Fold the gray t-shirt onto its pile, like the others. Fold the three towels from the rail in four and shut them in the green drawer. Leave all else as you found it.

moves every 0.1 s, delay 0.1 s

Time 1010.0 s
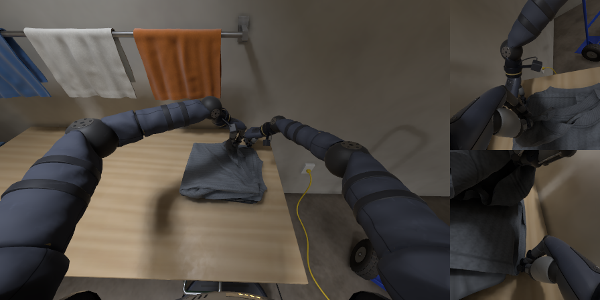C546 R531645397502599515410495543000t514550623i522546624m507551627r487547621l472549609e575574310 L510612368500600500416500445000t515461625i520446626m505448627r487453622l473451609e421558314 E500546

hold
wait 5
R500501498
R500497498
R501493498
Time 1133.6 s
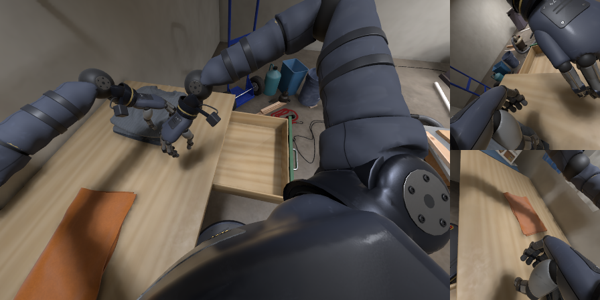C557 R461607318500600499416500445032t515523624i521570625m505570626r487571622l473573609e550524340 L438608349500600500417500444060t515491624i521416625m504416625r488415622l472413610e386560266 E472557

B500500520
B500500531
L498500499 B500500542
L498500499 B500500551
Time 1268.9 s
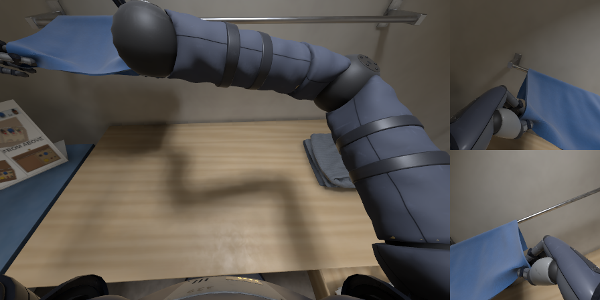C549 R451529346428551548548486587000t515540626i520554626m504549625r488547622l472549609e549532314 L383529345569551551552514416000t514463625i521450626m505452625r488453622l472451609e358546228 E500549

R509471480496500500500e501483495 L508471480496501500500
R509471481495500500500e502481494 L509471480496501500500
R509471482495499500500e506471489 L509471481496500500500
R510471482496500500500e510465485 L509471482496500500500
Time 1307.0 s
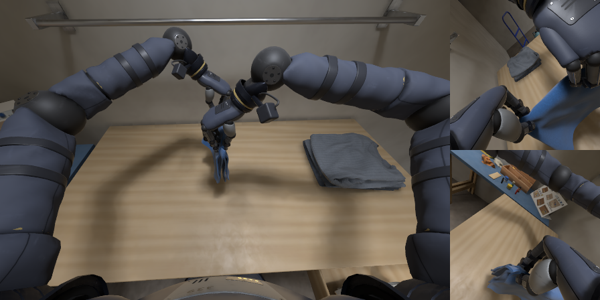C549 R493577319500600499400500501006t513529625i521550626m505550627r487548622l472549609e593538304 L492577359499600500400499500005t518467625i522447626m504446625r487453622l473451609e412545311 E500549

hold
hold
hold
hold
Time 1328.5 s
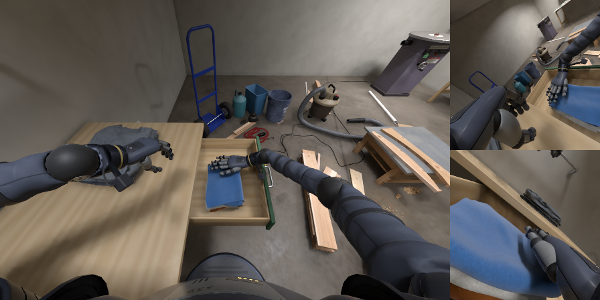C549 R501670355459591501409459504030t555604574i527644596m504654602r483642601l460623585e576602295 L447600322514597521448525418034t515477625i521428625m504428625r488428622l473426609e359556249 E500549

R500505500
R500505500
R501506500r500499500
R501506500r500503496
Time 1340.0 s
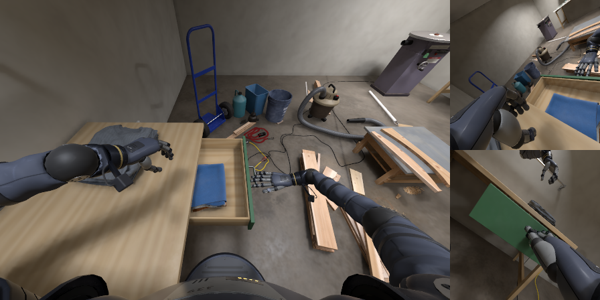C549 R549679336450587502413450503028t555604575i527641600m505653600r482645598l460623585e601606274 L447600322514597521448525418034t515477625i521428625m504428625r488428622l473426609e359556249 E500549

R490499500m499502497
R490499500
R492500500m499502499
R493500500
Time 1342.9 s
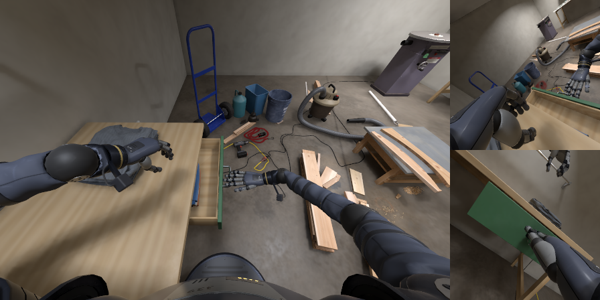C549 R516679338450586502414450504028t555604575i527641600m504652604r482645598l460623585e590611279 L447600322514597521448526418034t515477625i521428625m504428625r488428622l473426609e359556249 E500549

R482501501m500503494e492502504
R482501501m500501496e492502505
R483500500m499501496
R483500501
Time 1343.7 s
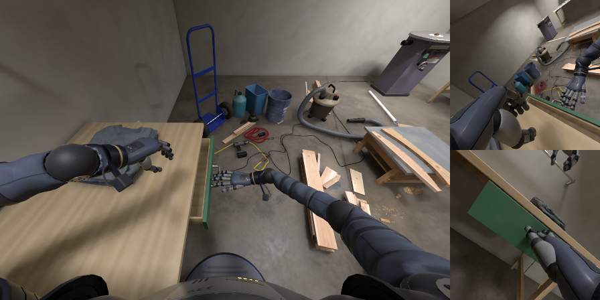C549 R501679338450586502414450504028t555604575i527641600m504653598r482645598l460623585e583613282 L447600322514597521448525418034t515477625i521428625m504428625r488428622l473426609e359556249 E500549

R486500501m499501500
R487500501m498500500
R488500501m498500501
R488500500
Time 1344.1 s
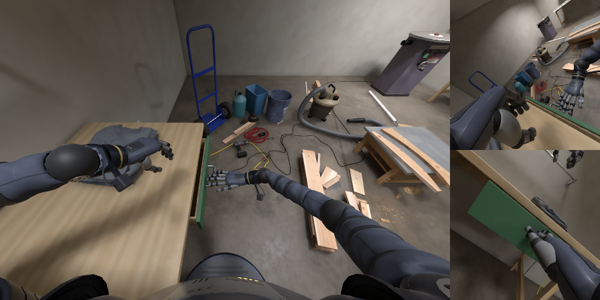C549 R495680339450586502414450504029t555604575i527641600m505654600r482645598l460623585e579614283 L447600322514597521448525418034t515477625i521428625m504428625r488428622l473426609e359556249 E500549

R489501500m498500501
R491501501m498500501
R494500501
R498500500
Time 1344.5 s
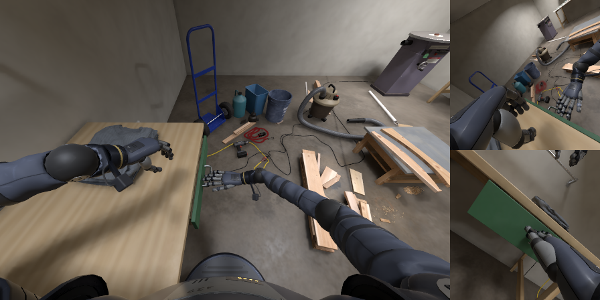C549 R491680339450586502414450504029t555604575i527641600m505654600r482645598l460623585e576614284 L447600322514597521448525418034t515477625i521428625m504428625r488428622l473426609e359556249 E500549

Rm498500501
hold
hold
Rm500498502
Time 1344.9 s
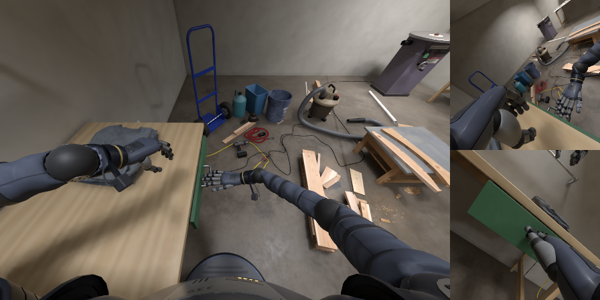C549 R490680339450587502414450504029t555604575i527641600m503654602r482645598l460623585e576614284 L447600322514597521448525418034t515477625i521428625m504428625r488428622l473426609e359556249 E500549

Rm501499500
R501500500
hold
Rm501501499
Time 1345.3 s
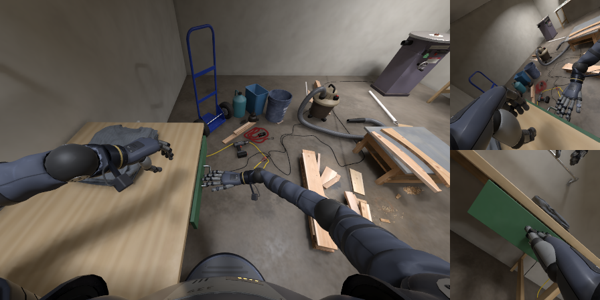C549 R490680339450587502413450504028t555604575i527641600m504653602r482645598l460623585e576614284 L447600322514597521448525418034t515477625i521428625m504428625r488428622l473426609e359556249 E500549

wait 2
R499500500
R498500500
R496500500
R495500499
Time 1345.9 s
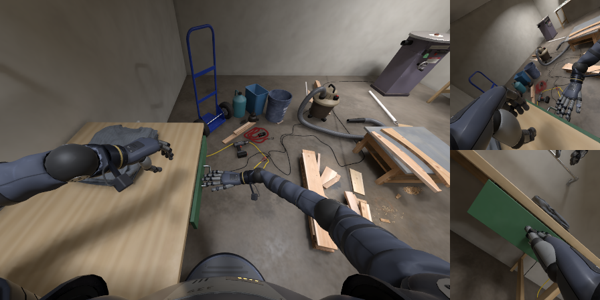C549 R490680339450587502413450504029t555604575i527641600m505653602r482645598l460623585e575614284 L447600322514597521448525418034t515477625i521428625m504428625r488428622l473426609e359556249 E500549

R495500499
R495499500
R495499500
R495500500
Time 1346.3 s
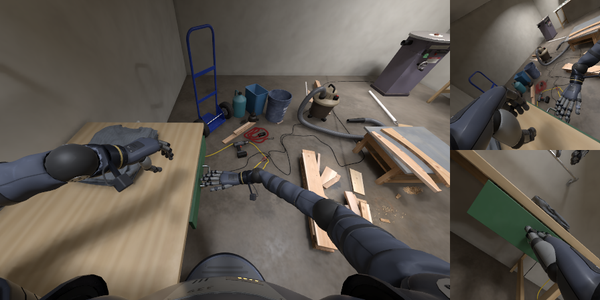C549 R488679339450586502414450504028t555604575i527641600m504653602r482645598l460623585e574614284 L447600322514597521448525418034t515477625i521428625m504428625r488428622l473426609e359556249 E500549

R496500500
R496500500e499497504
R496499500
R496499500
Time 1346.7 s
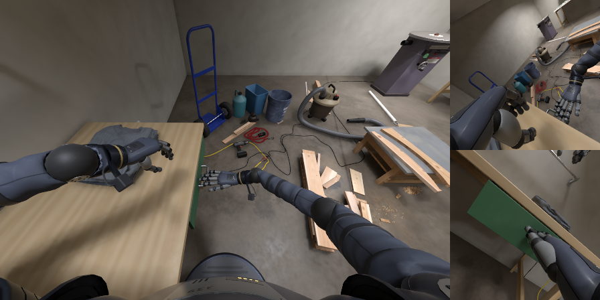C549 R486679339450587502413450504028t555604575i527641600m504653602r482645598l460623585e574614285 L447600322514597521448525418034t515477625i521428625m504428625r488428622l473426609e359556249 E500549

R497500499
R497500500
R497500500
R497499500
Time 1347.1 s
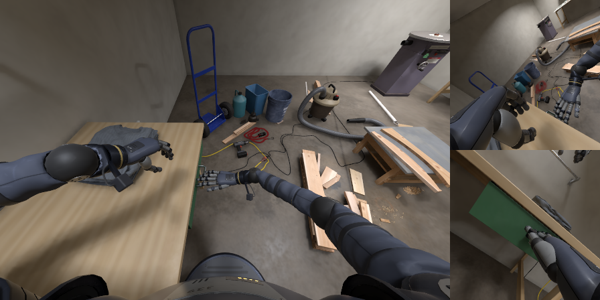C549 R485679339450587502413450504028t555604575i527641600m504653602r482645598l460623585e573614285 L447600322514597521448525418034t515477625i521428625m504428625r488428622l473426609e359556249 E500549

R496499500
R496499500
R497500500
R496500500
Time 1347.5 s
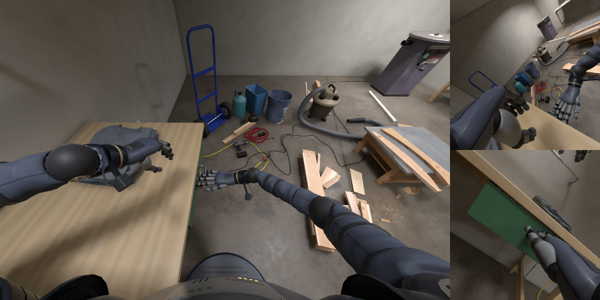C549 R483679339450587502413450504029t555604575i527641600m505653602r482645598l460623585e572614286 L447600322514597521448525418034t515477625i521428625m504428625r488428622l473426609e359556249 E500549

R495500499
R494499499m499500500
R493499499
R500500500
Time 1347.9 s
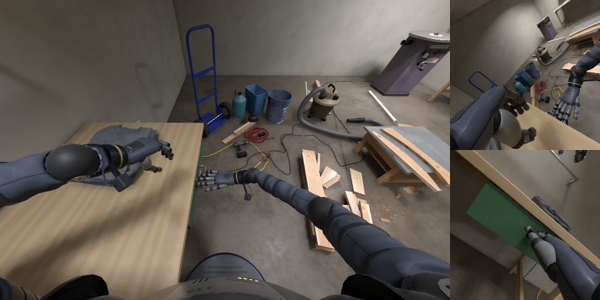C549 R483679339449586503414449504028t555604575i527641600m505652603r482645598l460623585e571614285 L447600322514597521448525418034t515477625i521428625m504428625r488428622l473426609e359556249 E500549

R500501499
hold
R499500500
hold
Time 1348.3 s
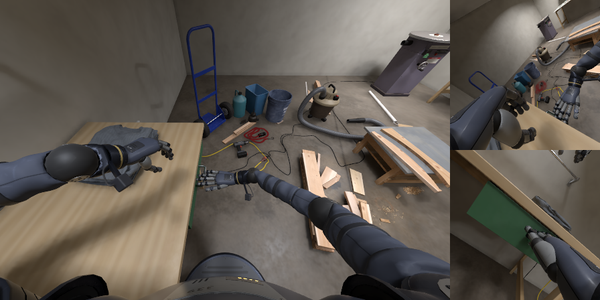C549 R483679339450586502414449504028t555604575i527641600m504653602r482645598l460623585e572614285 L447600322514597521448525418034t515477625i521428625m504428625r488428622l473426609e359556249 E500549

hold
R506500499 L500500500t500507500i500494500m500494500r500493500l500494500
R513499499 L501499500t500515500i500486500m500486500r500485500l500486500
R519499499 L502498500t500523500i500478500m500482501r500483501l500482499
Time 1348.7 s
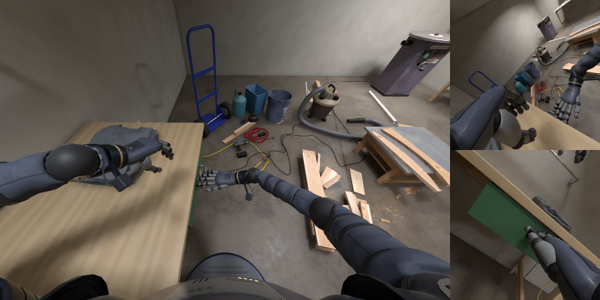C549 R485679339450587502414450504028t555604575i527641600m504653602r482645598l460623585e572614285 L447600322514597521448525418040t515480625i521426626m504425625r488425622l473423609e359556249 E500549

R521498498 L502498500t500523500i500474500m500478501r500480500l500481495
R522498497 L502498500t500520498m500478499r500480500l500486495
R521497497 Lt500513498m500484499r500486499l499489495
R521497498 L501498500t500507498i500496499r500491499
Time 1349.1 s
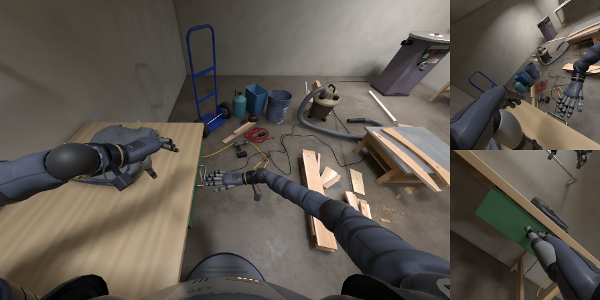C549 R494678338450587502413450504028t555604575i527641600m504653602r482645598l460623585e579614283 L448599322514597521448525418094t515507624i521398625m504399626r488400622l473401605e359556250 E500549

R520496498e517495496 L502498500r500496499l500496498
R519495496500502500500e519494494 L502498499r500497500
R519493496500505500500e522495490 L502498499
R519491495500507500500 L502498500
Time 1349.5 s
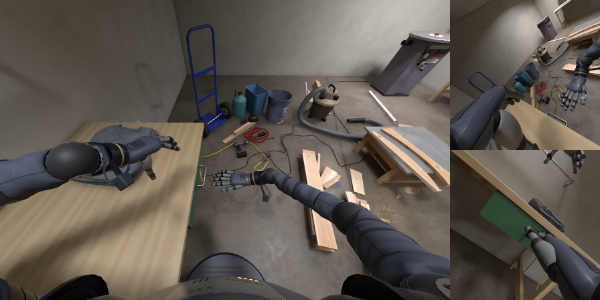C549 R503676336450587504413450506028t555604575i527641600m504653602r482645598l460623585e587612280 L448598322514597521448526418096t515512623i521394624m504394625r488393622l472396602e360556250 E500549

R518489494499507500500 L502498500
R518486494499507499500 L502498500
R518484494500507499500 L502498500
R517482493500507499500 L502497500
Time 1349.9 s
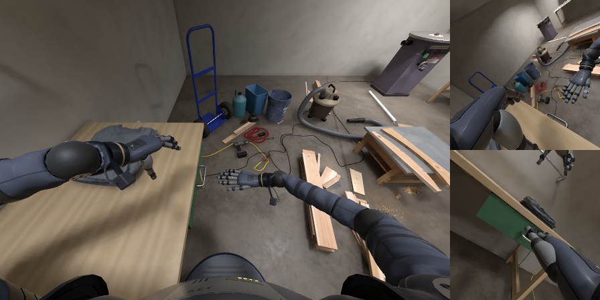C549 R511671334452587508414451516028t555604575i527641600m504653602r482645598l460623585e598609274 L449597322514597521448525418096t515512623i521394624m504394625r488393622l472395602e360556251 E500549

R516480492500507500500 L502497500
R515478492500507500500 L502498499
R513477492500507500500e524479492 L502498499
R511476491500507500500e523477494 L502498500
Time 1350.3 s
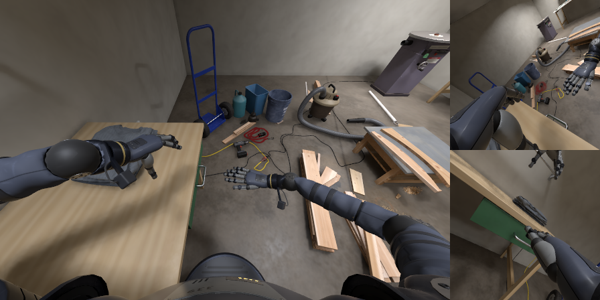C549 R518662331454588514416452525028t555604575i527641600m504653602r482645598l460623585e609603268 L450596322514597521448526418096t515512623i521394624m504394625r488393622l472395602e360556252 E500549

R511475491500506499500e521477493 L502498500
R509475492499506499500e518477494 L502498500
R508476492499506500500e516476496 L502498500
R507477492500505500500 L502498501
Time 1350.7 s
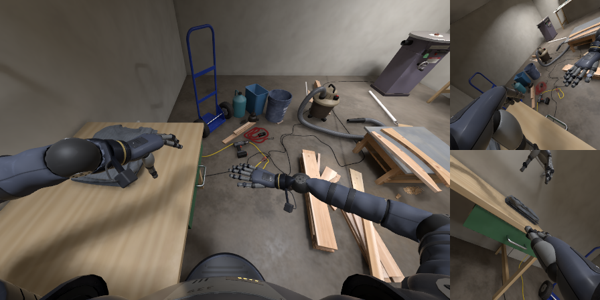C549 R522651328456588518418453534028t555604575i527641600m504653602r482645598l460623585e618592265 L451595322514597521448525418096t515512623i521394624m504394625r488393622l472395602e360556254 E500549

R506477493500504500500
R504479494500504500500 L501498500
R503482494500504499500 L501498500
R501489496 L501499500
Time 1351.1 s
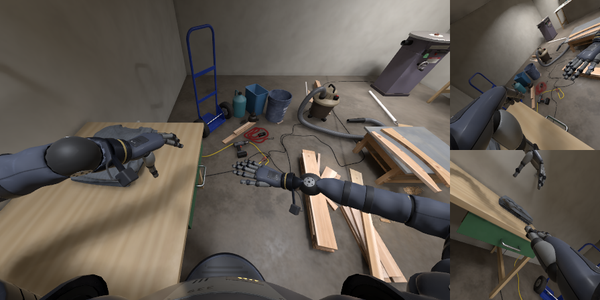C549 R524641325458588521421453539028t555604575i527641600m504653602r482645598l460623585e624581265 L452595322514597521448525418096t515512623i521394624m504394625r488393622l472395602e360556255 E500549

R500496499
hold
hold
hold
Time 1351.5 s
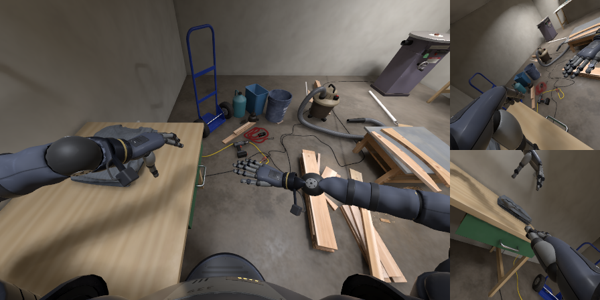C549 R525639324459589521421454540028t555604575i527641600m504653602r482645598l460623585e625576266 L452595322514597521448525418096t515512623i521394624m504394625r488393622l472395602e361557255 E500549

hold
hold
hold
hold
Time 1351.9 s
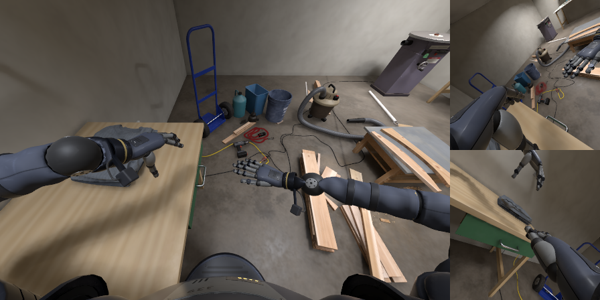C549 R525640324459589521421454540028t555604575i527641600m504653602r482645598l460623585e625576266 L452595322514597521448525418096t515512623i521394624m504394625r488393622l472395602e361556255 E500549

hold
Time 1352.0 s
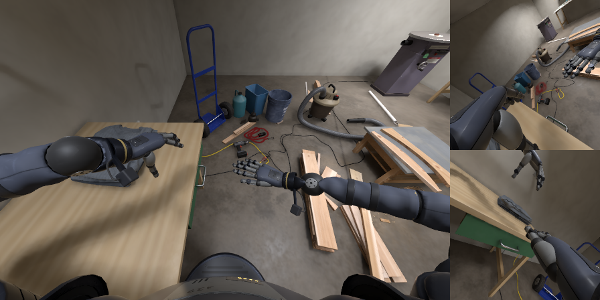C549 R525640324459589521421454540028t555604575i527641600m504653602r482645598l460623585e625576266 L452595322514597521448525418096t515512623i521394624m504394625r488393622l472395602e361556255 E500549

hold
hold
hold
hold
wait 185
done
